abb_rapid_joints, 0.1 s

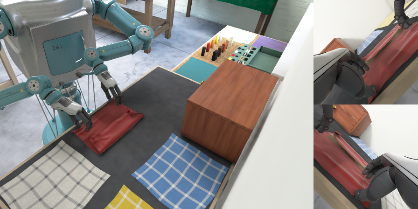R joints 27 40 -33 130 12 -65 37, 513 -166 24, 33 9 -94, 91 25 34, 41, tips 15 20 124, 21 77 125, 4 76 125. L joints 81 18 -101 121 8 -101 102, 481 16 24, 34 -1 -94, -94 1 -34, 42, tips 15 -19 124, 21 -76 125, 4 -76 125. Torso joints 216. Base. Camera 1104 -426 687, -48 57 -67, 73 68 6
T_ROB_R: MoveAbsJ [26.7,39.7,-32.9,129.6,12.0,-65.2,37.3], vmax, fine, tool0;
T_ROB_R: g_MoveTo 41.4;
T_ROB_R: Set_thumb [15.2,20.0,124.5];
T_ROB_R: Set_index [21.3,76.6,124.9];
T_ROB_R: Set_middle [4.0,76.3,125.4];
T_ROB_L: MoveAbsJ [80.9,17.9,-100.6,121.2,8.4,-101.0,101.8], vmax, fine, tool0;
T_ROB_L: g_MoveTo 41.7;
T_ROB_L: Set_thumb [15.3,-19.5,124.0];
T_ROB_L: Set_index [21.1,-76.1,125.1];
T_ROB_L: Set_middle [4.3,-76.2,125.3];
Set_torso [215.9];
Set_base [0.0,0.0,0.0];

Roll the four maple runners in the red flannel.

T_ROB_R: MoveAbsJ [25.3,40.5,-32.5,130.9,11.5,-65.3,37.7], vmax, fine, tool0;
T_ROB_R: g_MoveTo 47.3;
T_ROB_R: Set_thumb [15.3,14.6,125.3];
T_ROB_L: MoveAbsJ [80.4,17.4,-100.9,121.8,7.9,-102.1,102.1], vmax, fine, tool0;
T_ROB_L: g_MoveTo 47.8;
T_ROB_L: Set_thumb [14.3,-12.9,125.0];
T_ROB_L: Set_index [21.0,-76.2,125.1];
T_ROB_L: Set_middle [4.3,-76.2,125.2];
Set_base [0.1,0.0,0.0];
